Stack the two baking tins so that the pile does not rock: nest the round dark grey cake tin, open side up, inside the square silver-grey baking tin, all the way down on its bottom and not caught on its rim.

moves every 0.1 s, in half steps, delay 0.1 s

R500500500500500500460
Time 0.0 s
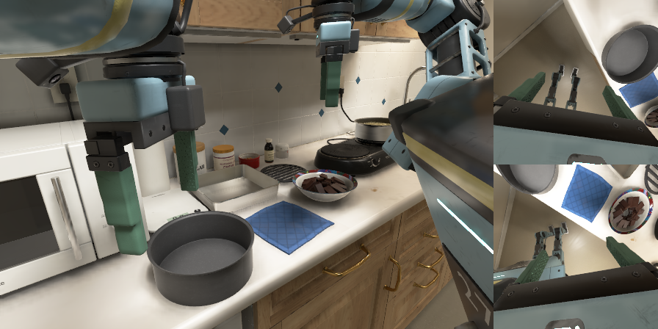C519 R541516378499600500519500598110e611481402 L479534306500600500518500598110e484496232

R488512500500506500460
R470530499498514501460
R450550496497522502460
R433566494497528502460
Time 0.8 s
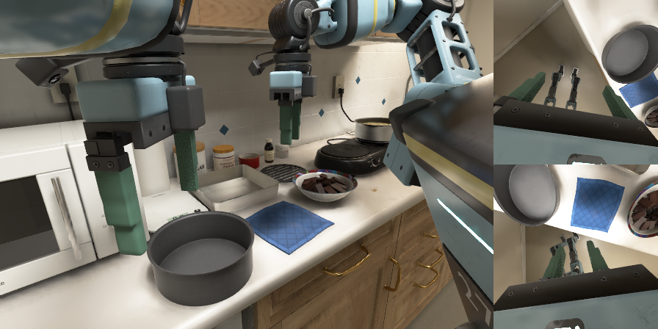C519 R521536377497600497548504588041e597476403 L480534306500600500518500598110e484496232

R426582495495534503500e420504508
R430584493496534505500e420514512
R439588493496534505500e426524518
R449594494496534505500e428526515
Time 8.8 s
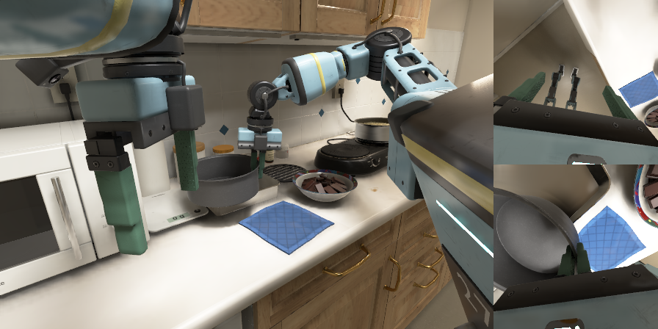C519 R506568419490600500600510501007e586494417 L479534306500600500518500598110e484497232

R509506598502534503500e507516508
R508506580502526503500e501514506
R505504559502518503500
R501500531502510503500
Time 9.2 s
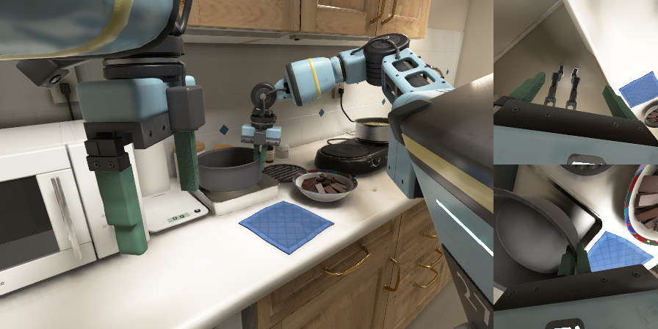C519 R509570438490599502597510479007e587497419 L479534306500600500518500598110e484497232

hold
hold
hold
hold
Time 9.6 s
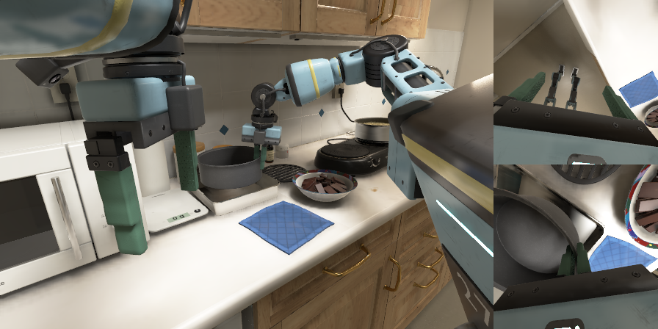C519 R509570441490599503597511476007e587498419 L479534306500600500518500598110e484497232

R498496501502500503500
R497496499
hold
hold
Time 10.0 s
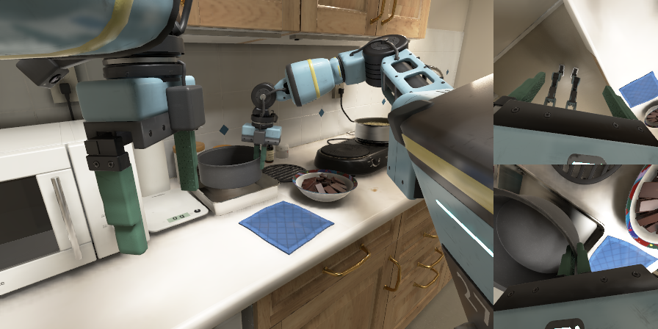C519 R509570441489599503597511476007e587498419 L479534306500600500518500598110e484497232

hold
R500522500500500504500
R502546499501500506500
R503556498
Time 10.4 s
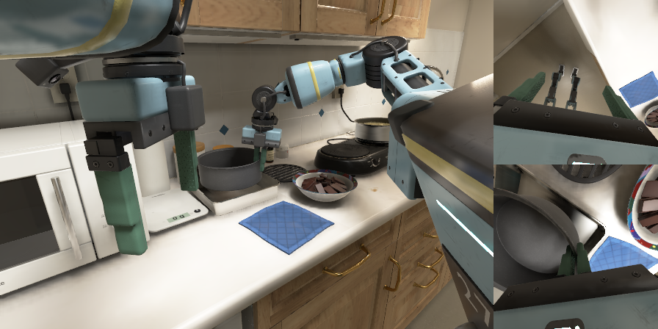C519 R509573441488599503596512476007e587499420 L479534306500600500518500598110e484497232

R502550499
R500540500
R499528498
R497512499
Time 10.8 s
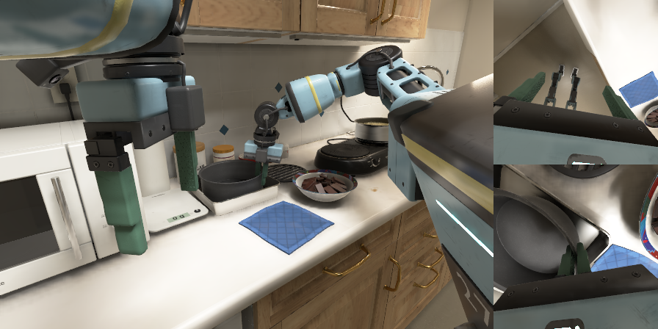C519 R509584441488599503596513476007e586504422 L479534306500600500518500598110e484497232

hold
R500498500
hold
R500500500500500500519
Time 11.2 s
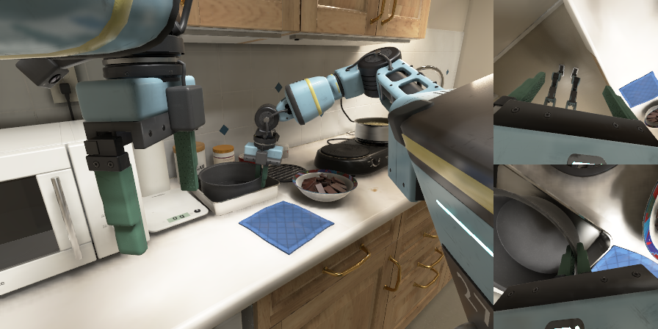C519 R509585440488599503596513476007e586505422 L479534306500600500518500598110e484497232

hold
hold
hold
R500498500
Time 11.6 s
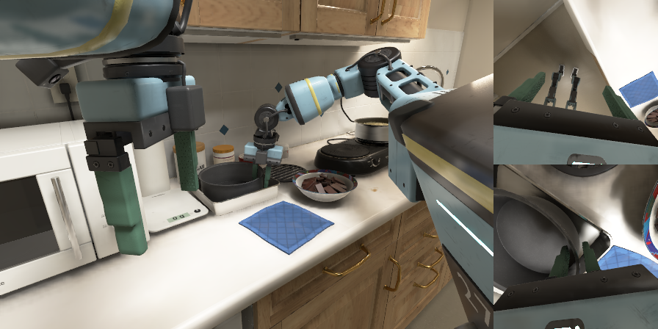C519 R509585440488599503596513476026e586505422 L479534306500600500518500598110e484497232

R502478499
R506450499
R510424497
R516410496500500500540
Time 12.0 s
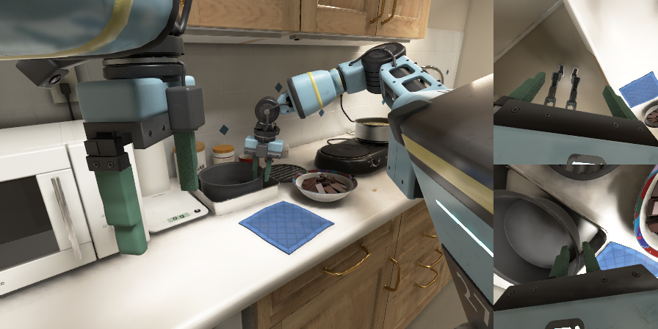C519 R510578440487599503596513476026e588502421 L479534306500600500518500598110e484497232

R527406494500500500540
R538416490499500498540
R540436489499500498540e538466474
R535456492500500500540e531474478
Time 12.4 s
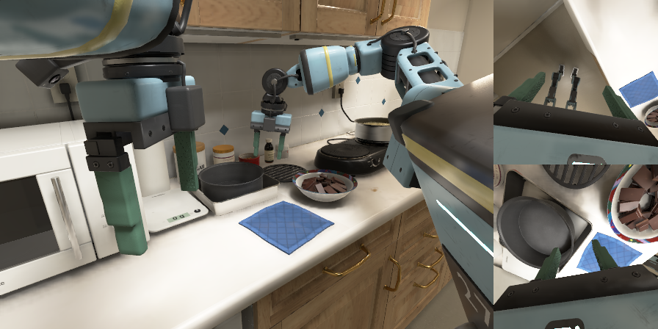C519 R516559438487599503596513476067e595494416 L479534306500600500518500598110e484497232

R519478496500500500536
hold
hold
hold
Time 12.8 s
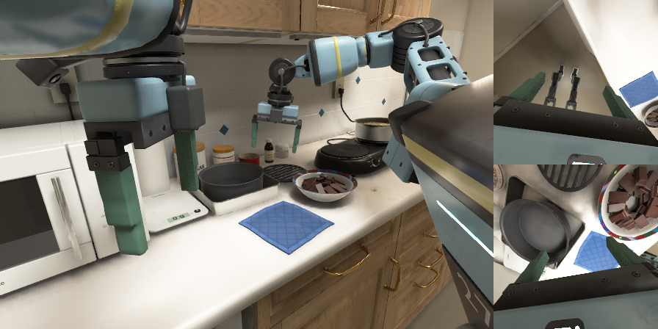C519 R520555438487599503596513476110e599491413 L479534306500600500518500598110e484497232

hold
hold
R500500500
hold
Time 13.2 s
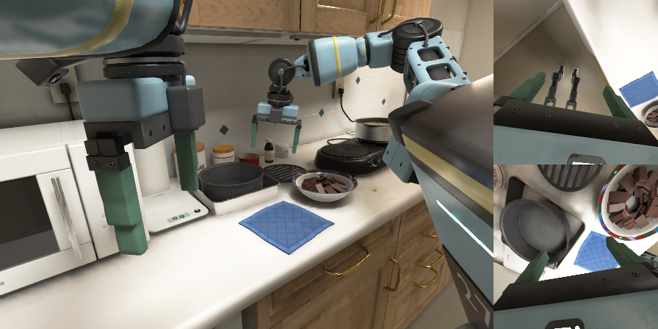C519 R520555438487599503596513476110e599491413 L480534306500600500518500598110e484497232

hold
hold
hold
hold
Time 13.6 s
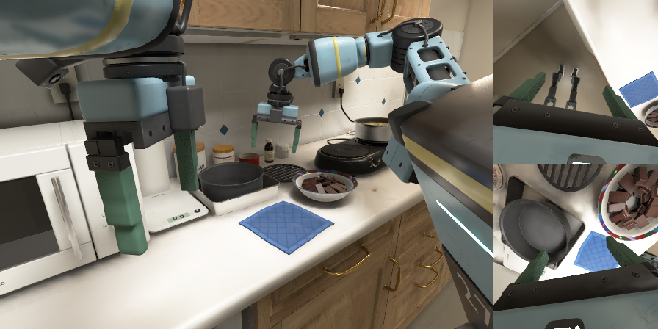C519 R520555438487599503596513476110e599491413 L479534306500600500518500598110e484497232

hold
hold
hold
hold
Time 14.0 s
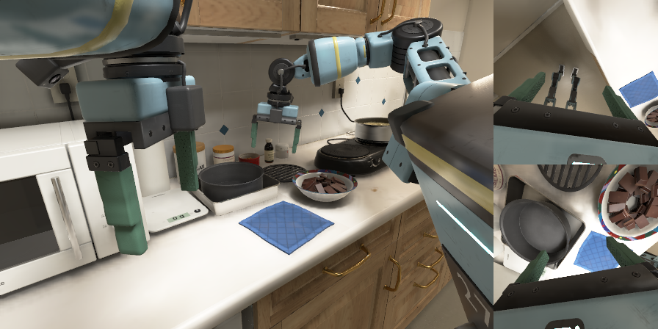C519 R520555438487599503596513476110e599491413 L479534306500600500518500598110e484497232

hold
hold
hold
hold
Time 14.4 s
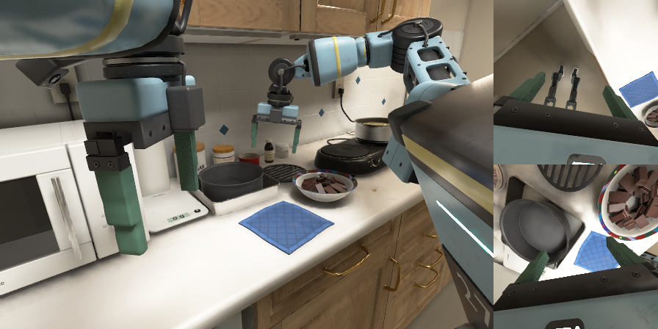C519 R520555438487599503596513476110e599491413 L479534306500600500518500598110e484497232

done
